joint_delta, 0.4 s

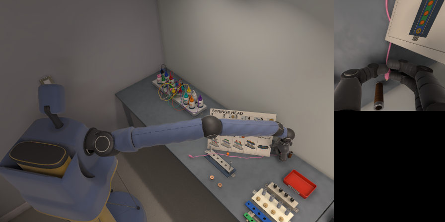R joints -53 108 -15 38 -20 55 77, 452 -1232 11, 17 -5 -98, 96 24 15, 0, tips 0 -13 162, 15 3 160, -15 11 161. Torso joints 608. Base. Camera -584 -845 1402, 67 24 -70, 24 -97 -10

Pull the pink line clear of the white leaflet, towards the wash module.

R500500499500500501499525t500488497i500521501m500513499 B500500500
